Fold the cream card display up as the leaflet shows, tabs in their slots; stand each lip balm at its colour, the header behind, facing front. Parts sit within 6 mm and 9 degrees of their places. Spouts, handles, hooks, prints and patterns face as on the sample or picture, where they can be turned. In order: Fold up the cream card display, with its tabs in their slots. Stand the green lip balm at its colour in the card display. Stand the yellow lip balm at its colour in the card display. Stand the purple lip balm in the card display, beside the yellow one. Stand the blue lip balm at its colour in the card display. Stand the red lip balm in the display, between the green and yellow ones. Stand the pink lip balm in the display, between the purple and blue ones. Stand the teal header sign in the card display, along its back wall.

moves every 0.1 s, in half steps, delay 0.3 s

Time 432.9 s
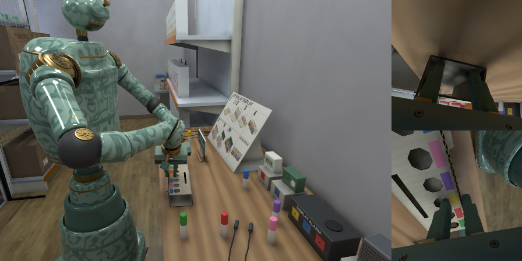C519 R475614448492594533401495489018e434553373 L483624466513572432598499517036e443576567

hold
hold
R500500500501500502510
hold
hold
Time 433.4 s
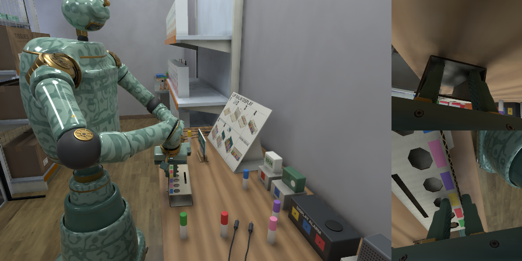C519 R475614448493594533401496489018e434553373 L483624466513572431599499517036e443576567

hold
R502500499499500502500
R502500501499502504500 L499510502504502501500
R503498503499502504500 L497504505505504503491
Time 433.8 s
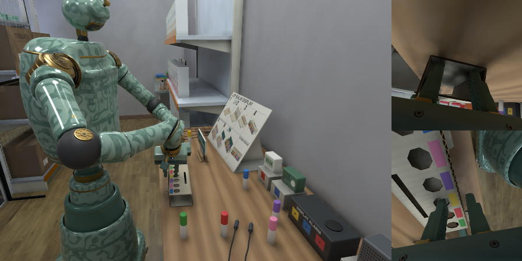C519 R475614448492594533401496489028e434553373 L483624466513572431599499517036e443576567

R499484502 L499496513507508502500
R496468499500498500500 L498484523509510502500
R494458491497494497500 L499464535506508500500
R493456481492490492500 L497454544506508500500
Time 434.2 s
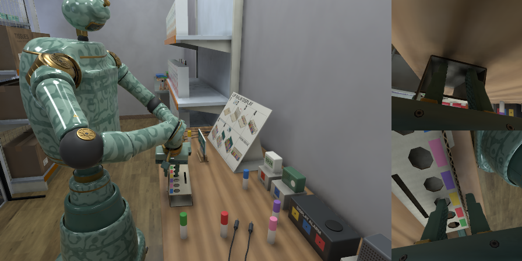C519 R475613448490594533401493490028e435553373 L483624467510574433599500514027e444575567

R498464469486482487500 L497454550509510496500
R502476460483476482500 L496458549512512491500
R504488453480474480500 L498464546517518485500
R505496449480474480515 L499468544522522482515
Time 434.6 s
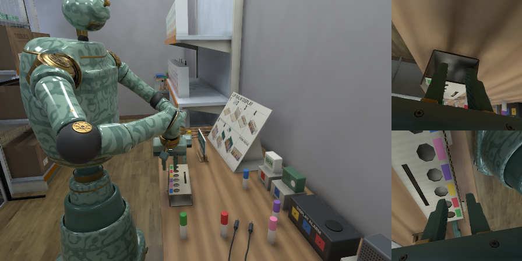C519 R474604444494596527401498483028e435547370 L483615476507577437600498508027e447569575

R507500448480474480500 L499472542524522481500
R507502447480474480500 L499472542524522481500
R507500447480474480500 L500472541524524479500
R507500448480476478500 L500474541524524479500
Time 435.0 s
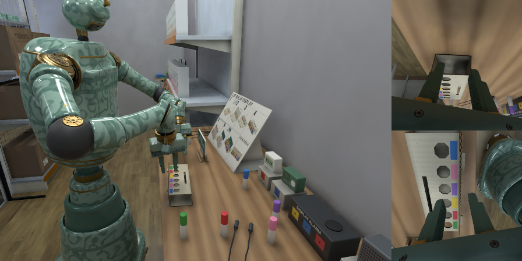C519 R476603434504599513407509464043e432544367 L482608485509585447599486493042e450561581

R507500448480474478500 L501480545524522481500
R507500448480474478500 L500486548524522481500
R507498448480474480500 L500490548524524479500
R507498448480474480500 L501496551525524479500
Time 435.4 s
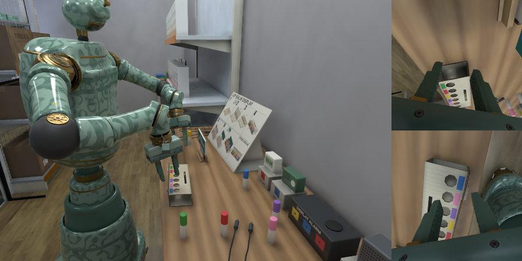C519 R477603422518598501418516445043e426542363 L482603495514591461593474473042e453554585

R508498450480474478500 L501500551524522481500
R510498450480476478500 L501500551524522481500
R508496452480476480500 L501500551524522479500
R508496450480474478500 L502500553524522479500
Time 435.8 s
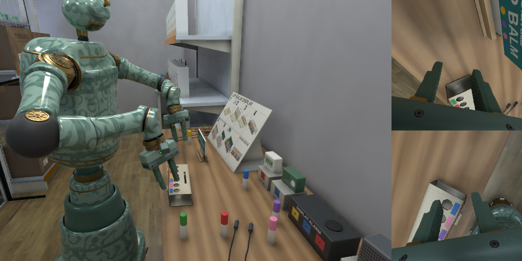C519 R479602411534594491433517428043e418539358 L483601505522594475582468453042e453549589

R508496450480474478500 L502498553524524479500
R508496452480474480500 L501498551524524481500
R508496450480474478500 L503498551524522479500
R508496450480474478500 L503498551524522479500
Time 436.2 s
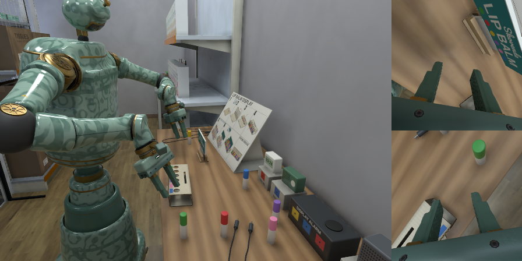C519 R481602401549586486450515414043e410534355 L483601516533593486567466434042e451546595

R508496452480474478500 L501498549524522479500
R507496455480474480500 L501498551524522479500
R504498462483478484500 L503498551524522479500
R505498470488484487500 L503496549524522481500
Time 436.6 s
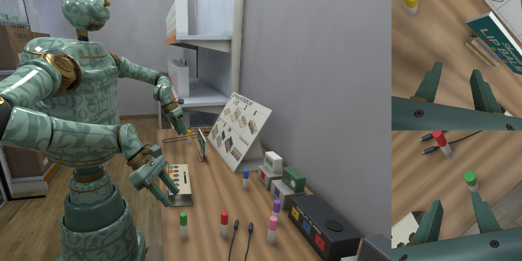C519 R483601391564575485470507405043e402528352 L483601527545589496550471419042e447545600

R504500482494490491500 L503496549526522481500
R502500491497496495500 L503496549524522479500
L503498549524522479500
L501498549524522479500
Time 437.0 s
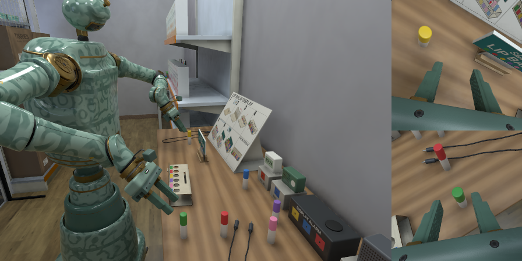C519 R484601384573567487483501402043e398524352 L484600538557582503532481407042e441543607

L501500545522522480500
L502502539520520482500
L501504527515514488500
L500504516508508492500
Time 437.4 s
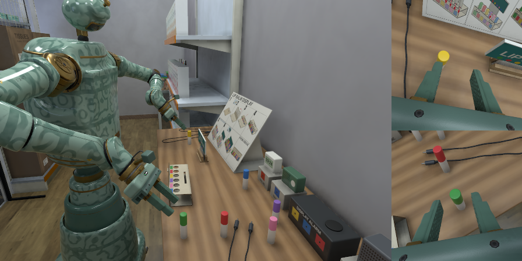C519 R484601384574566487483500401043e398524352 L484600548570572505514494401042e433541613

L500502508503504495500
L499502502502502499500
hold
hold
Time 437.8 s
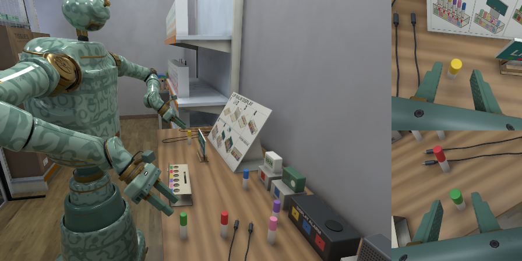C519 R484601384574566487483500401043e398524352 L485600552575566505506501400042e429541616

R506510500 L508510500
R516524500 L516524500
R528538497 L527540499
R534546497 L532546498
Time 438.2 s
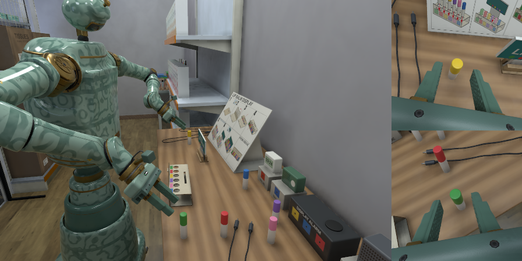C519 R485602384574566487483500401043e398524352 L485601552575566505506501400042e429541616

R531538498 L529538499
R520526499 L519524501
R510510497 L509510502
hold
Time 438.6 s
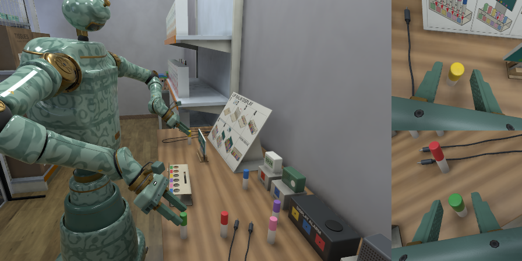C519 R491610383574566487483500401043e404532353 L492610552575566505506501400042e432544612

R500500500 L500500500
R500500500500500500474 L500500500500500500475
hold
hold
